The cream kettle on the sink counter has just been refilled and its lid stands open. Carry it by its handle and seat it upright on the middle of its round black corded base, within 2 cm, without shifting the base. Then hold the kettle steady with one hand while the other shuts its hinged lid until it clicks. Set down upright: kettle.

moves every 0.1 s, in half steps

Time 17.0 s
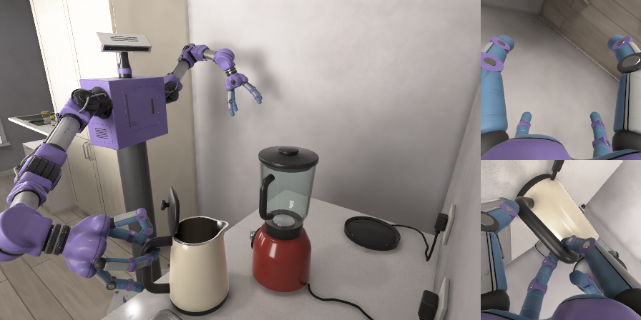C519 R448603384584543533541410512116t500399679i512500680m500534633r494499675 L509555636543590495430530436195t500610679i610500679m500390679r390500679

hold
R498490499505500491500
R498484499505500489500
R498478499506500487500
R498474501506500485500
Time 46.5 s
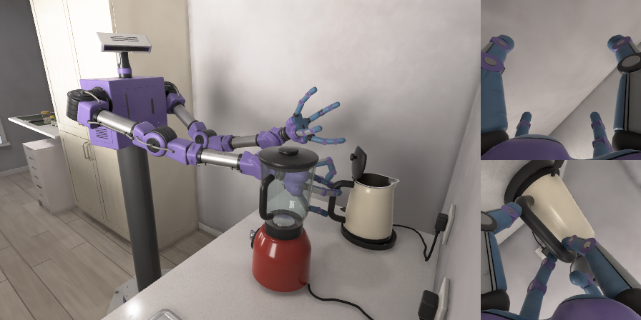C519 R581601463595527484527404497111t500404678i514501681m500534633r485501681 L581546505566452443554477581195t500610679i610500679m500390679r390500679

L487520436487510525500
L484518439489510524500
L481516443492510523500
L483516449493508519500
L487512459494506515500
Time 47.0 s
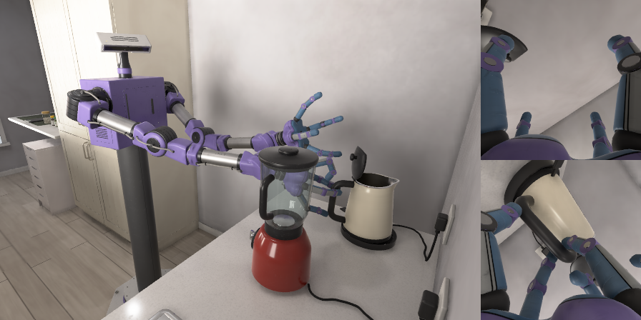C519 R581601463595527484527404497111t500404678i514501681m500534633r485501681 L577551490570460441563496578195t500610679i610500679m500390679r390500679

L490510468494506513500
L494504484
hold
L498498499
hold
Ri491499495r510499494
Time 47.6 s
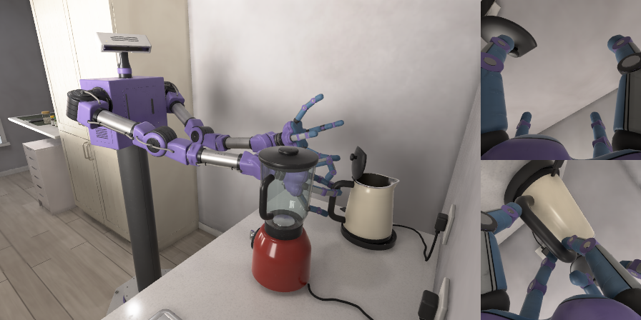C519 R581601463595527484527404497111t500404678i514501681m500534633r485501681 L576552487571462441565501576195t500610679i610500679m500390679r390500679

Ri486498492r514499492
hold
hold
hold
hold
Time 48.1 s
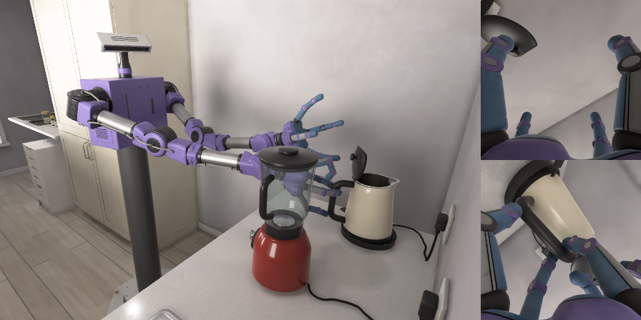C519 R581601463595527484527404497110t500404678i514502681m500534633r485502681 L576552487571462441565501576195t500610679i610500679m500390679r390500679

hold
hold
hold
hold
R495494503 L500500500
R495496503499500489500 L502500499502500501500
